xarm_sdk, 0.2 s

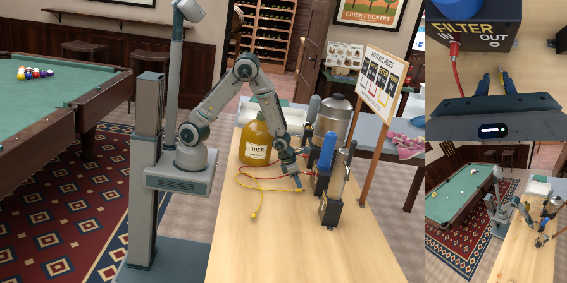R 551 -25 36, 50 6 -86, 12 -99 0, 30. Base. Camera 253 -1494 797, -7 92 -39, 99 12 11
arm.set_servo_cartesian([550.6, -25.3, 35.9, -179.9, -30.3, 7.0])
arm.set_gripper_position(229)
base.move(0.0, 0.0, 0.0)

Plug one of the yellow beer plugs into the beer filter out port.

arm.set_servo_cartesian([539.4, -27.6, 52.8, -179.9, -30.3, 10.0])
base.move(0.2, 0.0, 0.0)
